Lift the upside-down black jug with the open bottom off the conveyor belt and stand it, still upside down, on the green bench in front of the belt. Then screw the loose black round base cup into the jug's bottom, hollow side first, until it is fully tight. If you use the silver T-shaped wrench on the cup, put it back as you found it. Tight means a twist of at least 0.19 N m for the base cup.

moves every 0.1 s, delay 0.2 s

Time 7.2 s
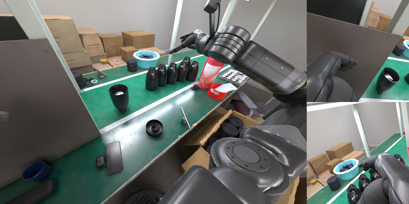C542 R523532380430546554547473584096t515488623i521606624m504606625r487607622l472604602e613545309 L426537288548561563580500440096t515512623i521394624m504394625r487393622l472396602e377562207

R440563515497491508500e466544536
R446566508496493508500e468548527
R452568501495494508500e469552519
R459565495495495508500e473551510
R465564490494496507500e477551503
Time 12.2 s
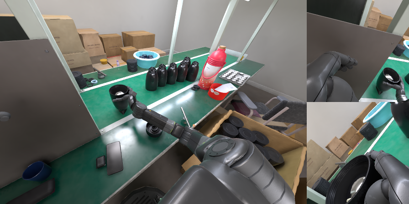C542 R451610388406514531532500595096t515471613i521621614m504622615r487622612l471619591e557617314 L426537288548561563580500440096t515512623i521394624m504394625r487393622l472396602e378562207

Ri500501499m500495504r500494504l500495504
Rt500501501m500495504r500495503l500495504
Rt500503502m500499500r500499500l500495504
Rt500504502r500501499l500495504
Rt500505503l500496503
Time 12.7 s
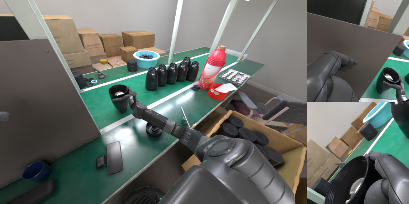C542 R451610388406514531532500595096t515475616i521621615m504615621r488615617l472611598e557617314 L426537288548561563580500440096t515512623i521394624m504394625r487393622l472396602e378562207

Rt500504502l500494504
Rt500503502l500498501
Rt500503501
Rt500505502i500496502m500498501r500499500l500505496
Rt500505501
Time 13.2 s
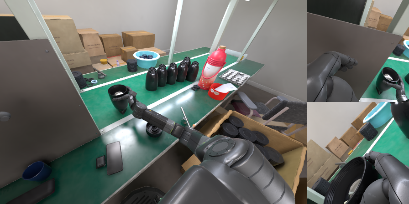C542 R451610388406514531532500595096t515480619i521621615m504616620r488616616l472605602e557616315 L426537288548561563580500440096t515512623i521394624m504394625r487393622l472396602e378562207

Rt500506501i500496502m500497501l499504497
Rt500504501m500497501r500501500l499502499
hold
Ri500499501
Rt499504501i500498501m500496501r500499500
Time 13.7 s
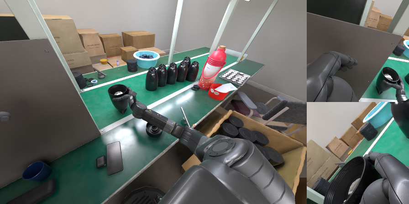C542 R451610388406514531532500595096t515483619i521617617m504615620r488616616l473608600e557617314 L426537288548561563580500440096t515512623i521394624m504394625r487393622l472396602e378562207

Rt499506502
Rt499507502i500498501m500495501
Rt500508502i500497501
Rt500509503m500494502
Rt500510503i500496502
Rt500511503
Rt499512503i500495502m500493502
Rt499514503i500494502m500492502
Rt499514504
Rt499516504i500494503
hold
Rt499518504i500492503m501491502r500499501l500499500
Rt499520504i499491503m501490502
hold
Rt500522504i499490503m500489502r500497501l500499501
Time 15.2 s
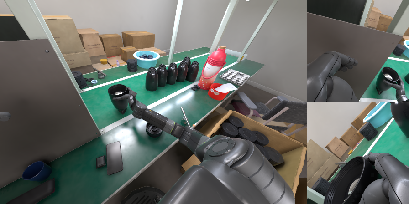C542 R451610388406514531532500595096t515485621i521615618m504615621r488615616l472608600e557616315 L426537288548561563580500440096t515512623i521394624m504394625r487393622l472396602e378562207

Rt500523505i500490504
R501493497t500525504i500489504
R503486494500499500500
R506476488500498500500
R511469481501495500500m501488503e523486510
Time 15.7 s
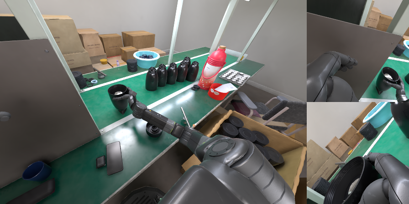C542 R451609387406514531532501595096t514485621i521614618m503615621r487615617l472607601e558616315 L426537288548561563580500440096t515512623i521394624m504394625r487393622l472396602e378562207

R517473470501490501500e536483508
R523481462501485501500e548479504
R526491456500482500500e554477498
R526494454500481500500e554473495
R526498454500480500500e551471493
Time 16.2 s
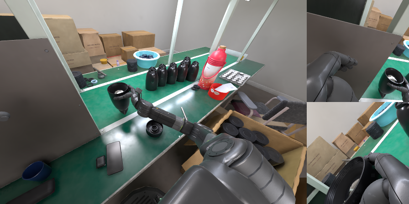C542 R458599375403514518518500598096t514485621i521614618m504615621r487615617l472607601e576608317 L426537288548561563580500440096t515512623i521394624m504394625r487393622l472396602e378562207

R525498454500480501500e548469491
R525499455500480501500e543473487
R524499455501481501500t503525504e537475485
R522503459501483500500e531481484
R519507464501485500500
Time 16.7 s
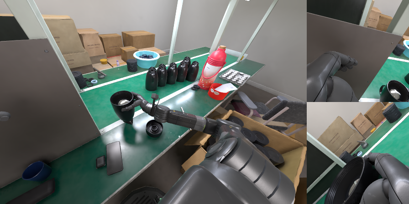C542 R470599352402514487487501599096t514486621i521614618m504615621r487615617l472607601e597595312 L426537288548561563580500440096t515512623i521394624m504394625r487393622l472396602e378562207

R515512472500490500500
R511516479500493501500
R507516486
R505515491
R502509496t500524504r500497501
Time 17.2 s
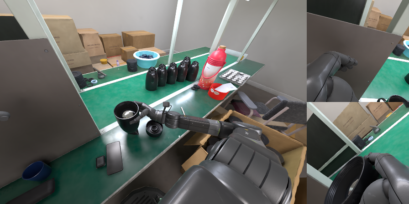C542 R478604337406514469469500595096t515486621i521614618m504615621r487615617l472607601e604593304 L426537288548561563580500440096t515512623i521394624m504394625r487393622l472396602e377562207

R501504498
hold
hold
hold
hold
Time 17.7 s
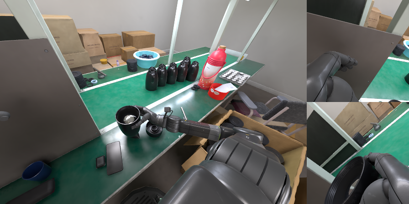C542 R479607336406513469468500595096t515485621i521614618m504615621r487614617l472607601e604595302 L426537288548561563580500440096t515512623i521394624m504394625r487393622l472396602e378562207

R500501500
R499503500
R499505499
R500504499
R500505499
R500506500
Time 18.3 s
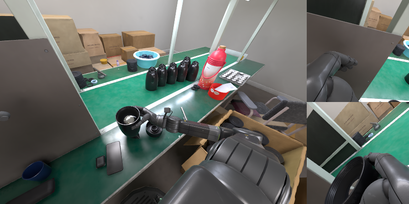C542 R479609336406513469468500595096t515485621i521614618m504615621r487614617l472607601e604597301 L426537288548561563580500440096t515512623i521394624m504394625r487393622l472396602e378562207

R500498499
hold
hold
hold
hold
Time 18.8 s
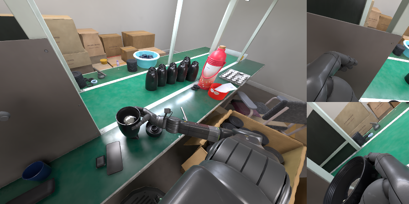C542 R479609336406513469468500595096t516485621i521614618m504615621r487614617l472607601e604597301 L426537288548561563580500440096t515512623i521394624m504394625r487393622l472396602e377562207

hold
R499499500t499518504i499492503m501491502r501498501
Rt500506502i500497501m500497501r500499500
Rt500499500i500501500m500501500r500501500
Rt500499499i500502499m500502499r500502499l500502499
Rt500499499i500502498m500502498r500503498l500503498
Rt500498499i500503498m500502498r500503498l500503498
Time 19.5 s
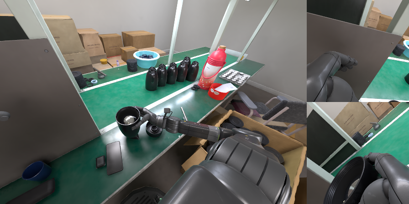C542 R479609336406513469468500595096t515483620i521616618m504616621r487615617l472607600e604597301 L426537288548561563580500440096t515512623i521394624m504394625r487393622l472396602e378562207

Rt500495498i500506495m500505496r500506496l500505496
Rt500488493i500512490m500508493r500509493l499510491
Ri500509493r500507495l499509492
Rt499492495i500504498
Rt500497497i500498502r501501500l499504496
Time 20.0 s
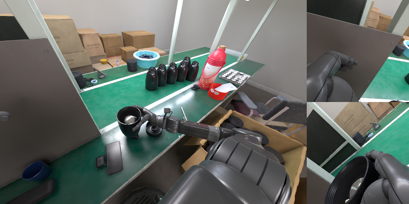C542 R479609336406513469468500595096t516472614i521627609m504624614r487624610l472616593e604597301 L426537288548561563580500440096t515512623i521394624m504394625r487393622l472396602e378562207

Ri500497503l499504496
R501499500l499503497
R508497502
R517494505500500498500
R525487509501503494500
